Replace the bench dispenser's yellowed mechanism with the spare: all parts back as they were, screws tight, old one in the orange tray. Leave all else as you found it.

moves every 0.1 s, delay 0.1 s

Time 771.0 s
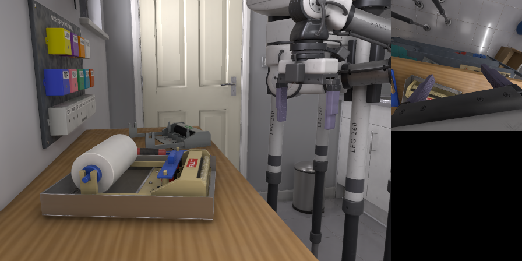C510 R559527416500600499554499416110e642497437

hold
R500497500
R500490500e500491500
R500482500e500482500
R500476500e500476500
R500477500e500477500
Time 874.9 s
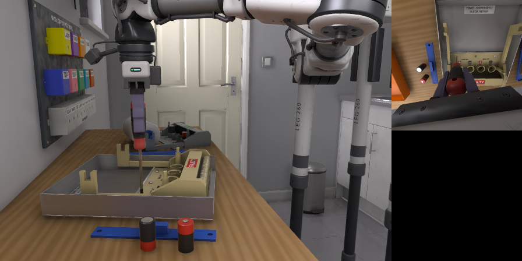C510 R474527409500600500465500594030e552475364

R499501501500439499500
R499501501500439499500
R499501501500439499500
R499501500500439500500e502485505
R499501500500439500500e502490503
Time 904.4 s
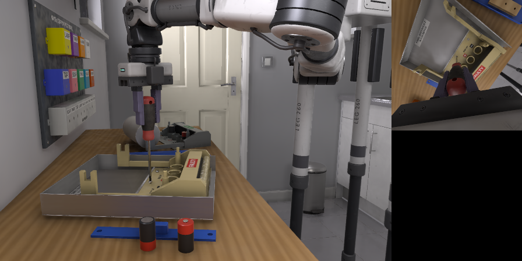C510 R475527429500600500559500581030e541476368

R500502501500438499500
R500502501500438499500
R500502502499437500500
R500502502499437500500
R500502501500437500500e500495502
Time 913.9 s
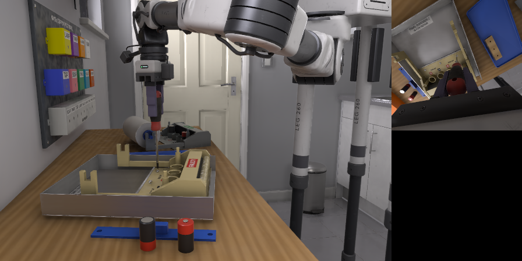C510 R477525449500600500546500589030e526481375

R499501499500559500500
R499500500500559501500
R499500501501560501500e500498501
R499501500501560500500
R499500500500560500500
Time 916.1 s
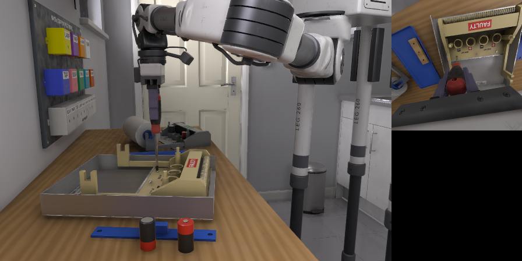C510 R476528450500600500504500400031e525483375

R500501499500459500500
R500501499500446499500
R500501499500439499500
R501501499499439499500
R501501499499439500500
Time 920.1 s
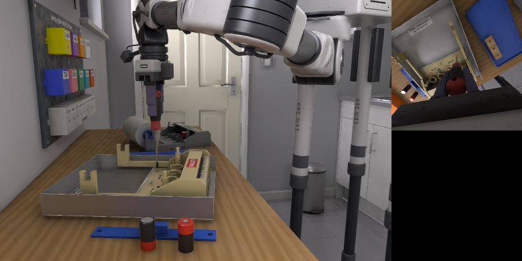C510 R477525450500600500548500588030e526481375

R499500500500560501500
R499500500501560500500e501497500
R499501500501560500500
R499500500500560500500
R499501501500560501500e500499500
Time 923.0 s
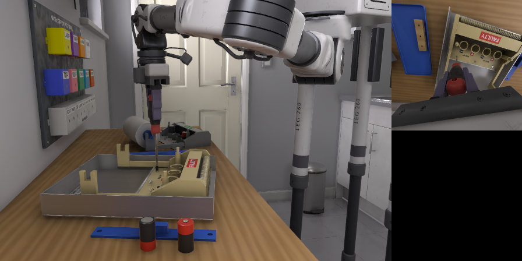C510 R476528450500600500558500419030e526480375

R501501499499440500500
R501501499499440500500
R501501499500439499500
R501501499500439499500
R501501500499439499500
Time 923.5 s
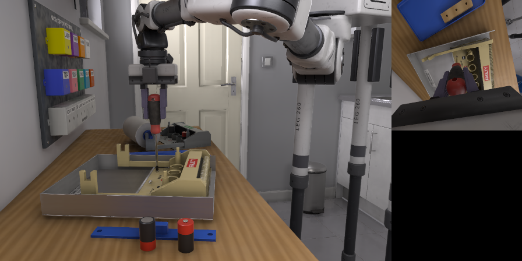C510 R476528449500600501599500511030e529471376

R501501500499440499500
R501501500499440499500e502491502
R501501500499440499500e501496501
R501501500499439499500e499501500
R501501501499439499500e499500500
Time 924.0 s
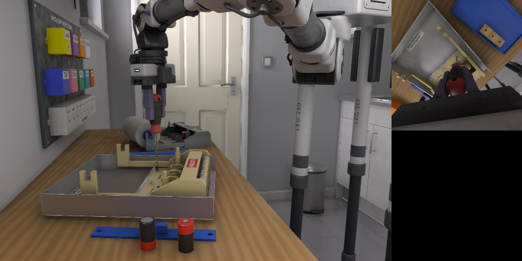C510 R477528450500600500538500592030e530466377

R501501501499440499500e499499501
R500501501499440499500e498501501
R500501501499439499500e500496501
R500501501499439499500e498500501
R500501501500440500500e499500501
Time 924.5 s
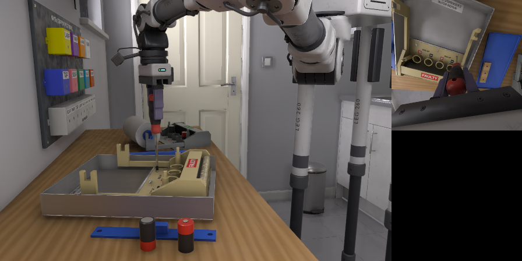C510 R477527450500600500438500578030e530465377

R499501500500440499500e499502500
R499500500500439499500e498502501
R499500500499439499500
R499501500499444500500e502486505
R500501500500463500500
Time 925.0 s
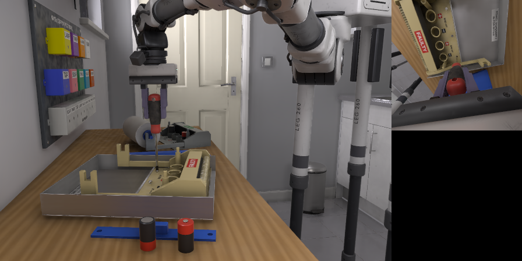C510 R476527450500600500401500486030e530463378

hold
hold
hold
R500495500500514500500
R500490500500530500500
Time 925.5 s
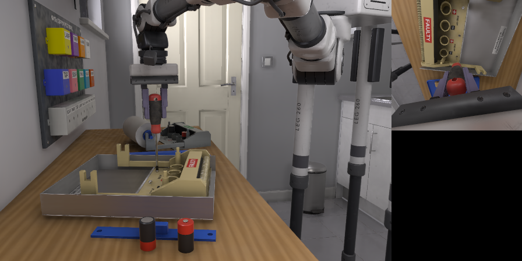C510 R477527450500600500402500478030e531462378

R500491500500545500500
R501496500500554500500
R501500500500559500500e493524495
R501500499500560501500
R500500499501560501500
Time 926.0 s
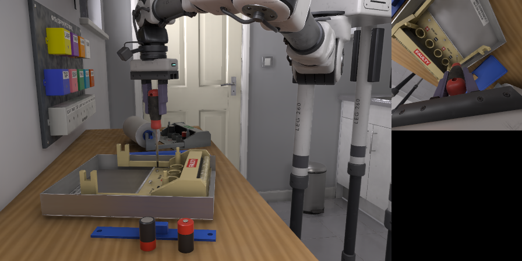C510 R477525450500600500424500565030e528471376

R500500499500559500500
R500501499500559500500
R500501500500560500500
R500500500501560500500e495522498
R500500499501560500500e497515499
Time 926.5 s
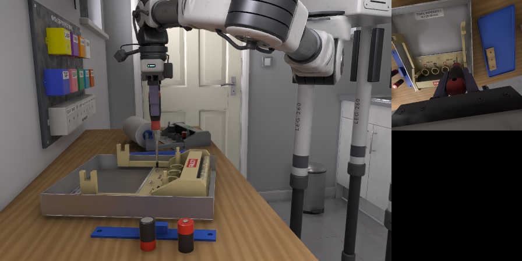C510 R477525450500600500518500598030e526480375

R499501499500560500500e501499499
R499501499500560501500
R499500500500560501500
R499500500501560500500e500500500
R499500500500560500500
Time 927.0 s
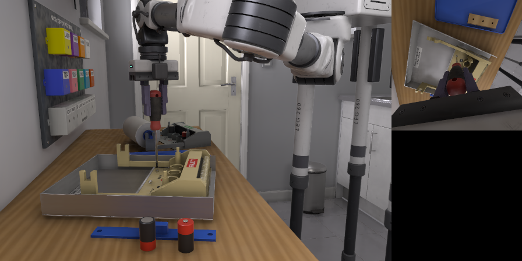C510 R476525449500600500594500533030e525482375

R499500500500560500500e499502500
R500501501501560500500e501497500
R499501500501560500500
R499500500500560501500
R499500501500560501500e499496502
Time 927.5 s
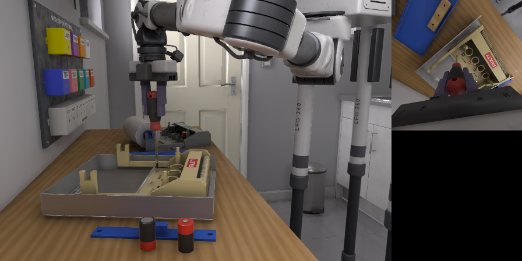C510 R476526449500600500575500434030e525483375

R500500502500560500500e500493501
R500500501500556500500
R500500501500537500500
hold
hold
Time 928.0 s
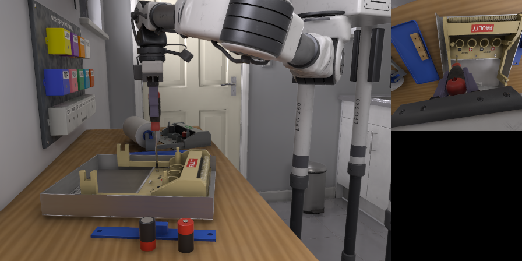C510 R476526450500600500511500401030e524483376

R501500500500500500500
hold
hold
R500501500
R500504501
R500506500500498500500
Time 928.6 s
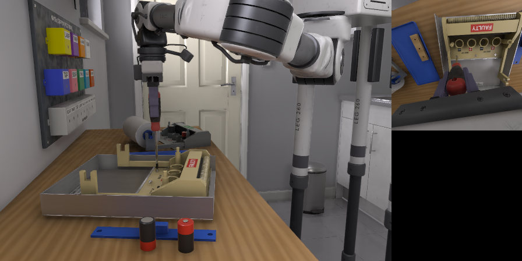C510 R476526450500600500511500401030e524483375

R500504500500489500500
R500501500500476500500
R501501499500460500500
R501501499500447500500
R501501499500441499500
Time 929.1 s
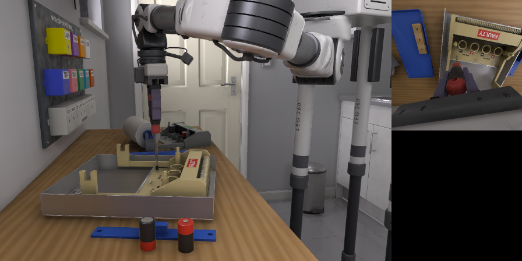C510 R476527450500600500549500413030e526480375

R500501499500440499500
R501501499500439499500
R501501499499439499500
R501501500499439499500
R501501500499440499500
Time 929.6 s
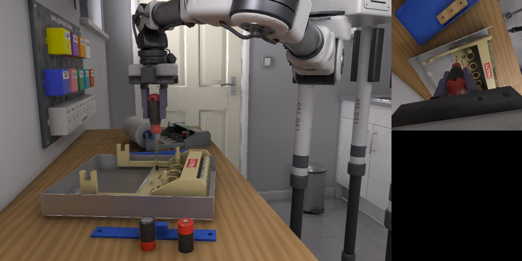C510 R476527450500600500600500501030e528471376

R501501499499440499500
R502501500500440499500e503490502
R501501500499439499500e501498499
R501501501499439499500e499499501
R501501501499439499500e498502500
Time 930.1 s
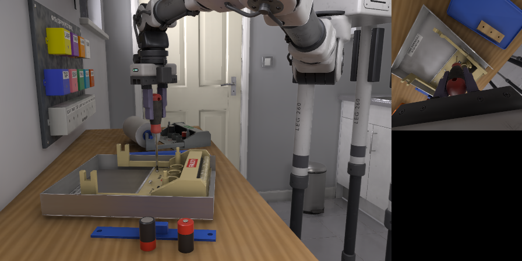C510 R477527450500600500548500588030e530466377

R501501501499440499500
R500501501500440499500e498504500
R500501500500439499500e499501501
R500501501500439499500e497506500
R500501501500439499500e498501501
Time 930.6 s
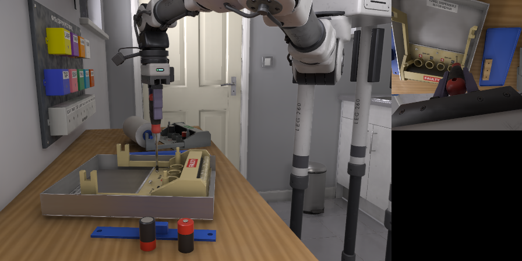C510 R477527450500600500446500584030e530466377

R499501501499440499500e499496502
R499501501500440499500e498500501
R499501500500440499500e499498502
R499501500500443499500
R499501500500463500500
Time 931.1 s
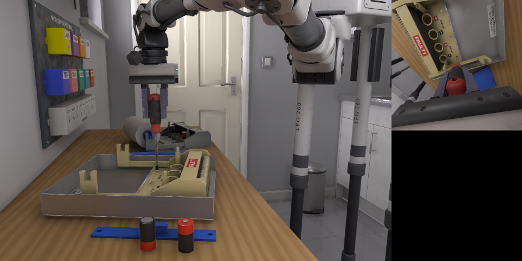C510 R476527450500600500400500495030e530463378

R500501500499485500500
hold
R500501500500500500500
R500500500500502500500
R500495500500514500500
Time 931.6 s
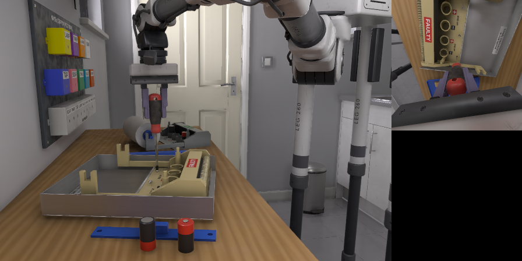C510 R476527450500600500404500472030e530461378

R500490500500529500500e497510497
R501491500500545500500
R501497500500556500500
R501500500500561500500
R501501499501562501500
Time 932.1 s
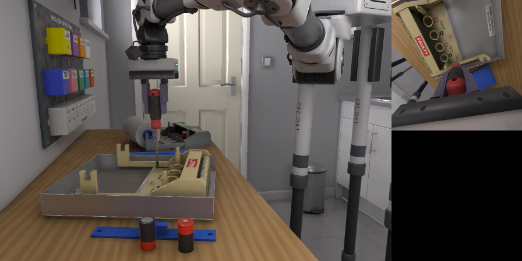C510 R477525450500600500408500539030e528469376

R501500499501562501500e495523497
R500501499500562500500
R500501499500563500500
R500501499500563500500
R500500499501562501500
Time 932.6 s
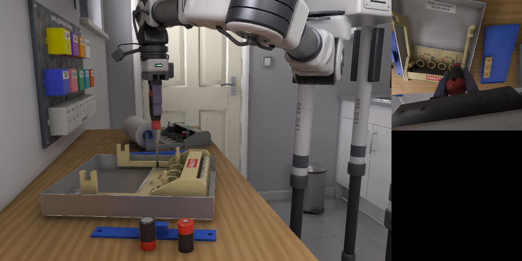C510 R477525450500600500492500600030e526479375

R499500499501562501500e500506499
R499501499500562500500e500500500
R499501499500562500500
R499501500500563500500e500498500
R499501500501559500500
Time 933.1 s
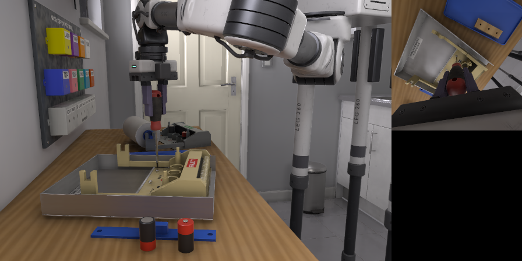C510 R477526449500600500585500553030e525482375

R499500500500538500500
R500500500500515500500
hold
hold
R500500500500500500500
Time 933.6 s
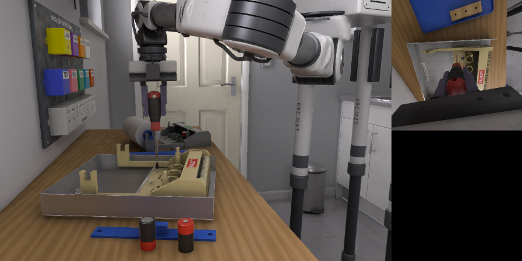C510 R477526449500600500599500511030e525482375

R499502501
R499504501
R500506501500498500500
R500504500500489500500
R500502499500476500500
R501501500500459500500
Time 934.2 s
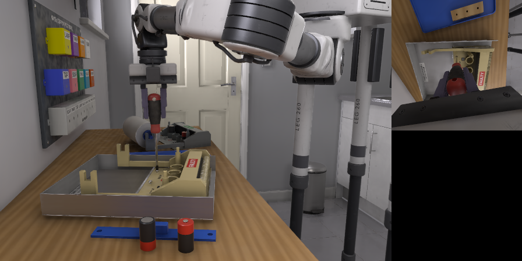C510 R476527450500600500598500521031e525482375

R501501500499446500500
R501501501499440500500
R501501500500438500500
R501501501500438500500
R501501501500438499500
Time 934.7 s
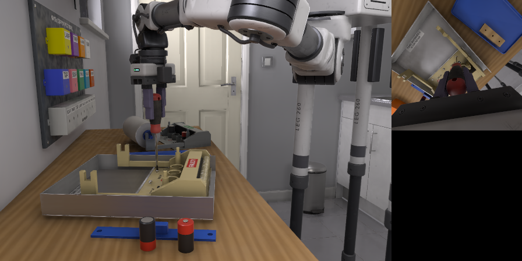C510 R477527450500600500538500592030e528473375

R500501501499438499500
R500501501500438499500
R500501501500438499500e501493502
R500501501500438500500e499499502
R499501501499438499500e497502501
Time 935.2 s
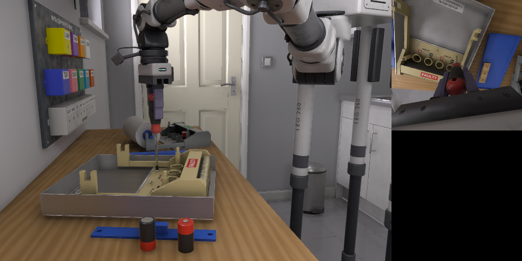C510 R477527450500600500436500577030e529465377

R499501501500438499500e498502501
R499501501500438500500
R499501500500442500500e503487504
R499501500500462500500
hold
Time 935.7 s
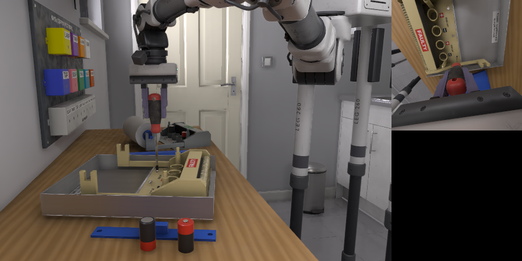C510 R476527450500600500401500484030e530462378

hold
R499501500500500500500
hold
R500500500500503500500
R500495500500515500500
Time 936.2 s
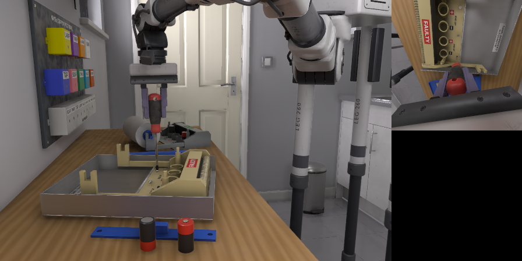C510 R476527450500600500402500478030e530461378

R500489500500525500500
R500480500500520500500
R500474500500509500500
R500463503500504500500e499497502
R502458510500507500500e491504504
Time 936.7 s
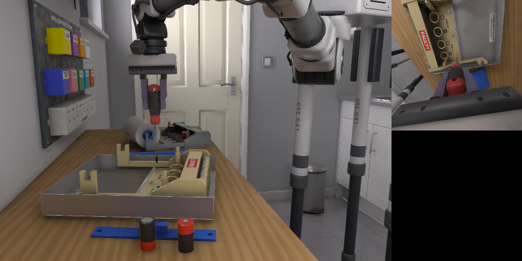C510 R476519450500600500400500503030e530461379

R508467525500518500500e482504511
R513481539500529500500e475501518
R517493548500536500500
R518498550500537500500
R518501551501537500500
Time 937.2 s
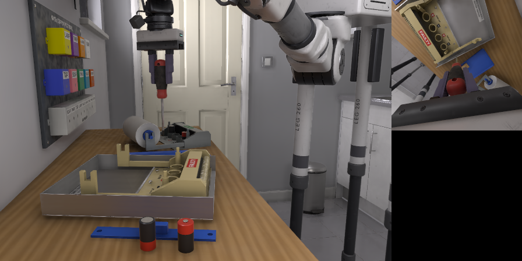C510 R482507467500600499411500545030e518462388

R518500551501537500500
R517500551501538500500e467507538
R517501550501537500500e468508541
R515506549502536497500e472506541
R513513545502534493500e475509539
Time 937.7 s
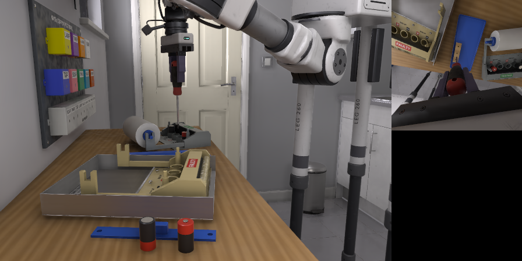C510 R490507493500600500457500590030e501464407

R505525531504524487500
R496534516504513481500
R491537504504504479500
R490535499503501481500
R492531499502500485500
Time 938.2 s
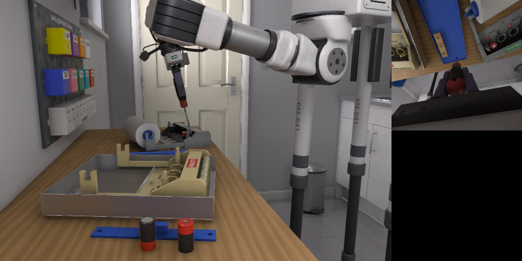C510 R490522504528596504486500599030e493480415

R494527499501500488500
R496524499
R498520499500499497500
R500512499
R500504500
